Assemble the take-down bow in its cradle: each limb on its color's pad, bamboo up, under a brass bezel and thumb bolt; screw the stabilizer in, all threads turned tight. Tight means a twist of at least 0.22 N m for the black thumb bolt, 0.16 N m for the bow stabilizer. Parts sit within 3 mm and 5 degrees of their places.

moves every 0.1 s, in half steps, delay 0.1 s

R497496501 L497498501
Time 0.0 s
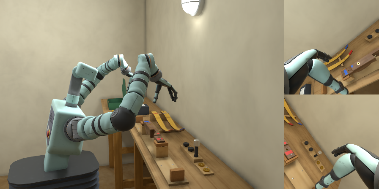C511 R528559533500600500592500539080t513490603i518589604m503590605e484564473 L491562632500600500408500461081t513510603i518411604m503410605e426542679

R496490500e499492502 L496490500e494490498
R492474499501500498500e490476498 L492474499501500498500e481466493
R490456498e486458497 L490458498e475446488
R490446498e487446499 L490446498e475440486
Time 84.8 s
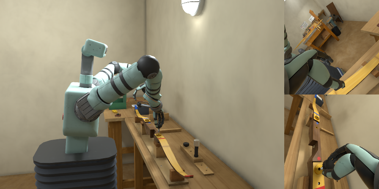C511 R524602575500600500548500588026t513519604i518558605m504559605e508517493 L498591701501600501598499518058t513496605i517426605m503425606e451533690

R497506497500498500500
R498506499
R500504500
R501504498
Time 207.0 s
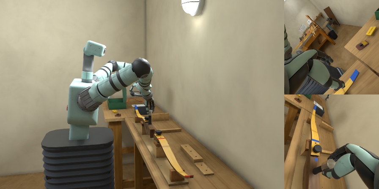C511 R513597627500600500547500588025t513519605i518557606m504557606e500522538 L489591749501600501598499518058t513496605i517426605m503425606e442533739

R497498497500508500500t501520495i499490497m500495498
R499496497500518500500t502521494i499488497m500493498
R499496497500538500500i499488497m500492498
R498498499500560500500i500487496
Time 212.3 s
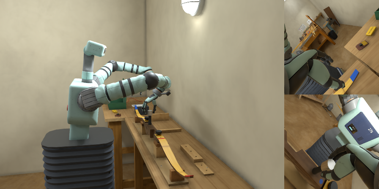C511 R514597626500600501408500462036t513514605i518563605m503564606e511541568 L489591749501600501598499518058t513496605i517426605m503425606e442533739

R501496498497386497500
R501496496497386497500
R500496496499386497500
R500496496499386497500
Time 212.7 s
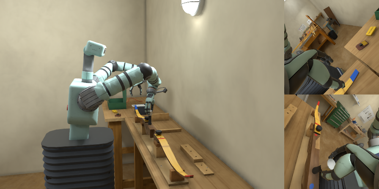C511 R514597627499600501468501405036t513514605i518563605m503564606e504530583 L489591749501600500598499518058t513496605i517426605m503425606e442533739

R501498496499388497500
R499496497501388498500
R498496499501388498500
R498496499501388498500
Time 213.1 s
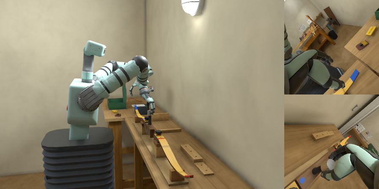C511 R514597627500600500552500415036t513514605i518563605m503564606e499520582 L489591749501600500598499518058t513496605i517426605m503425606e442533738

R498496499500388500500
R496496499500388500500
R496498499500390500500
R497498497502390501500
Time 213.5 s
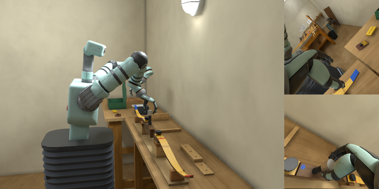C511 R514597627500600500599499484036t513514605i518563605m503564606e498514570 L489591749501600500598499518058t513496605i517426605m503425606e442533739

R497498497501390503500
R497498497501390503500
R500498496502394501500
R500498496502414501500
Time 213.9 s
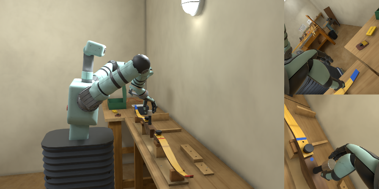C511 R513597627500600499577500563036t513514605i518563605m503564606e500518549 L489591749501600501598499518058t513496605i517426605m503425606e442533739

R501498496502438501500
R501498498501468503500
R501496498
hold
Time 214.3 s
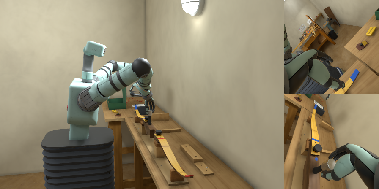C511 R513597627500600500547500588036t513514605i518563605m503564606e500522539 L489591749501600501598499518058t513496605i517426605m503425606e442533739

R499498497502500501500
hold
hold
R499498497500502500500t500504500i500498501m500497500
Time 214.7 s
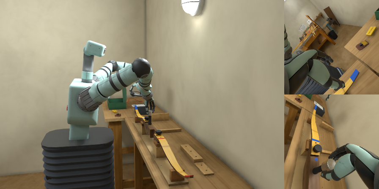C511 R513597627500600500547500588036t513514605i518563605m503564606e501522539 L489591749501600501598499518058t513496605i517426605m503425606e442533739

Rt500506500i500496501m500494500
Rt500506500i500495500
Rt500505500i500493500m500494500
Rt500501500i500498500m500499500
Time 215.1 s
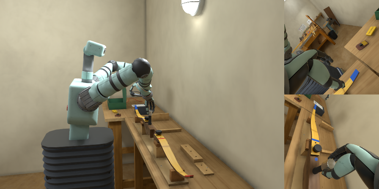C511 R513597627500600500547500588026t513519605i518559606m503558606e501522539 L489591749501600501598499518058t513496605i517426605m503425606e442533739

R497498497500502500500t500508498i500494499m500498499
R497498497500508500500t501516496i499490497m500496498
R499498497500518500500t502520493i499487495m501494497
R498496499500538500500t502519494
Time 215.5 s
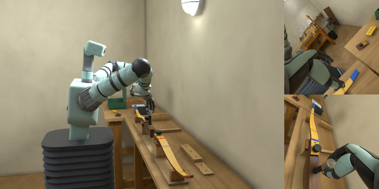C511 R513597627500600500551500586023t513521604i518557606m503557605e501522539 L489591749501600501598499518058t513496605i517426605m503425606e442533739

R499496497500560500500t502520494i499486496m500492498
R501496498500584500500m500492498
R500496500500604500500
R501496498499614497500
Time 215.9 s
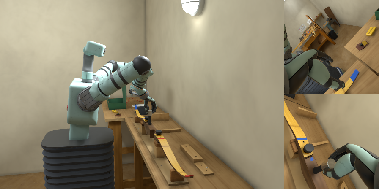C511 R513597627499600500587501549022t513521604i517557605m503556605e501519547 L489591749501600501598499518058t513496605i517426605m503425606e442533739

R501496498499618497500
R500496496499618497500
R500496496498616499500
R500496496498616499500
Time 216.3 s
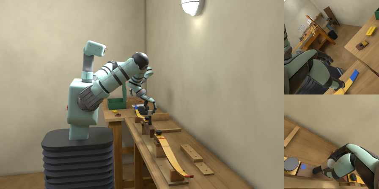C511 R514597627500600501593500463023t513521604i517556605m503556605e499516569 L489591749501600501598499518058t513496605i517426605m503425606e442533739

R498496495500616500500
R498496495500616500500
R498496495500616500500
R496496494500616500500
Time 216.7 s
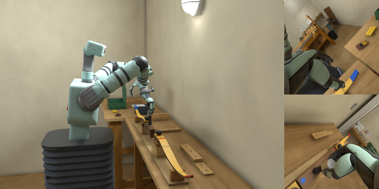C511 R514597627500600500530500405023t512521604i517556605m503556605e499521582 L489591749501600501598499518058t513496605i517426605m503425606e442533739

R495496496500616500500
R497496497500614500500
R497496497500614500500
R495498496500614500500
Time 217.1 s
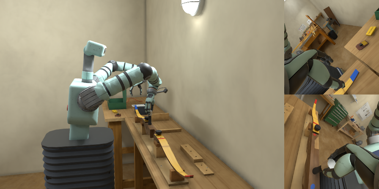C511 R514597626500600500445500417023t512521604i517557605m503556605e504530583 L489591749501600501598499518058t513496605i517426605m503425606e442533739

R495498496500614500500
R495496496500614500500
R495498496500616500500
R495498496500616500500t503521494
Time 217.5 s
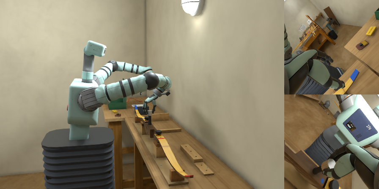C511 R514597626500600499400500500023t512521604i517556605m503556605e512543562 L489591749501600500598499518058t513496605i517426605m503425606e442533739

R494498498503616499500
R496498499503616499500
R496498499503614499500
R496498499503602499500
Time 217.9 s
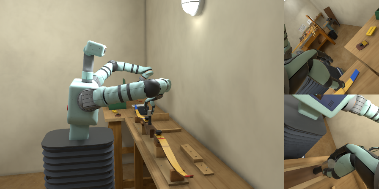C511 R513597626500600499428501570022t512521605i517556605m503557605e512547545 L489591749501600500598499518058t513496605i517426605m503425606e442533739

R498496499503588499500
R498496499503568499500
R496498499503548499500
R496496499503526499500
